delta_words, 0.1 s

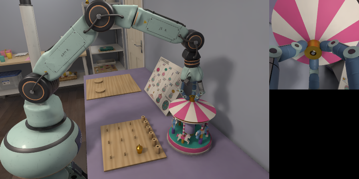R 238 370 687, 10 99 3, -52 3 85, 25, tips 0 -22 146, 17 10 146, -18 10 146. Base. Camera 616, -2 42 91, 100 5 0

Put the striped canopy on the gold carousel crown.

R down 12 tipaway 0 close 15t500504499i496496498m502498499 B500500500
